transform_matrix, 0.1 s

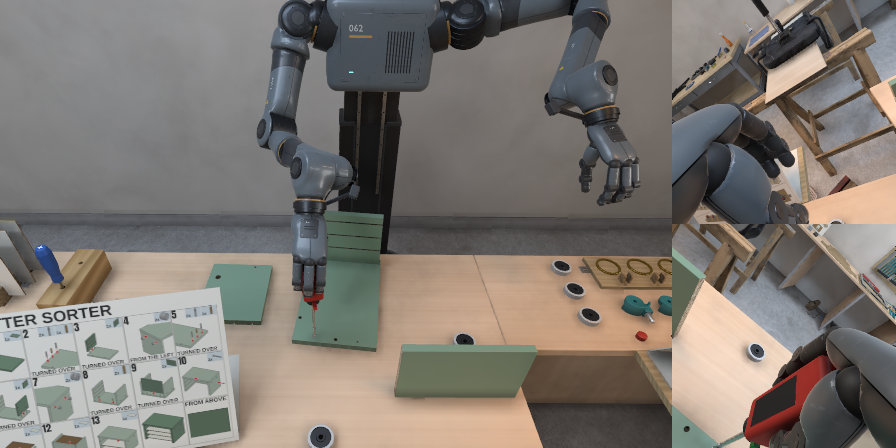R 683 -153 204, 5 -5 -100, 100 0 5, 35, tips 7 21 122, 26 70 124, 6 75 124, -14 64 120. L 554 422 339, 11 3 -99, -96 -26 -11, 36, tips 17 -21 124, 26 -73 125, 6 -73 124, -15 -74 121. Base. Camera 1287 -111 830, -78 0 -62, -1 100 1
right matrix: -0.002 0.999 0.050 0.683 0.999 0.004 -0.047 -0.153 -0.047 0.049 -0.998 0.204; gripper: 0.035; thumb: 0.007 0.021 0.122; index: 0.026 0.070 0.124; middle: 0.006 0.075 0.124; ring: -0.014 0.064 0.120
left matrix: 0.264 -0.958 0.108 0.554 -0.965 -0.262 0.030 0.422 0.000 -0.112 -0.994 0.339; gripper: 0.036; thumb: 0.017 -0.021 0.124; index: 0.026 -0.073 0.125; middle: 0.006 -0.073 0.124; ring: -0.015 -0.074 0.121
base: 0.000 0.000 0.000

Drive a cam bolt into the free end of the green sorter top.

right matrix: -0.002 0.999 0.045 0.682 0.999 0.004 -0.048 -0.152 -0.048 0.045 -0.998 0.199; gripper: 0.019; thumb: 0.021 0.067 0.102; index: 0.024 0.041 0.112; middle: 0.006 0.059 0.119
left matrix: 0.264 -0.959 0.107 0.555 -0.965 -0.262 0.030 0.422 -0.001 -0.112 -0.994 0.339; thumb: 0.017 -0.021 0.123; middle: 0.006 -0.073 0.125
